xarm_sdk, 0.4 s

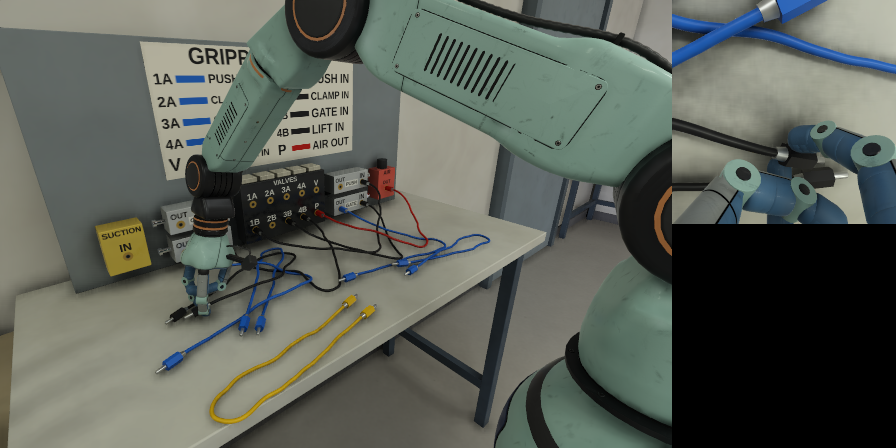R 558 226 16, 0 20 -98, 3 98 20, 22, tips 0 28 101, 14 4 143, -13 4 143. Base. Camera -42 385 413, 72 -58 -37, -63 -78 -1
arm.set_servo_cartesian([557.7, 226.0, 16.2, 168.2, -0.5, 178.2])
arm.set_gripper_position(130)
arm.move_thumb(0.0, 28.3, 100.8)
arm.move_index(14.2, 3.8, 143.3)
arm.move_middle(-13.1, 3.6, 142.8)
base.move(0.0, 0.0, 0.0)

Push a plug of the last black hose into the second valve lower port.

arm.set_servo_cartesian([557.3, 225.7, 36.4, 168.2, -0.5, 178.7])
arm.set_gripper_position(43)
arm.move_thumb(0.0, 28.2, 100.5)
arm.move_index(-0.6, 2.6, 135.9)
arm.move_middle(1.1, 2.4, 135.7)
base.move(0.1, -0.1, 0.0)
